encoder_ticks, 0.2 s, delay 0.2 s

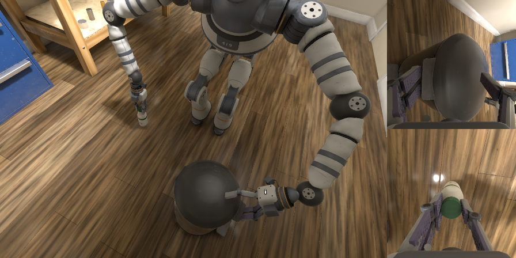R joints 80 63 62 89 -154 -23 71, 245 -381 174, 8 2 -100, 14 -99 -1, 33. L joints 105 50 78 56 -21 -44 -34, 579 268 388, 35 -68 -65, -7 -71 70, 104. Torso joints 160. Camera 787 142 1046, -54 -17 -83, -43 90 9
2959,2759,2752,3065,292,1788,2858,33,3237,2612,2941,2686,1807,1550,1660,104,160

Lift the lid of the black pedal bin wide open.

3028,2801,2796,3315,280,1593,2905,28,3409,2721,2878,2942,1661,1621,1838,104,160
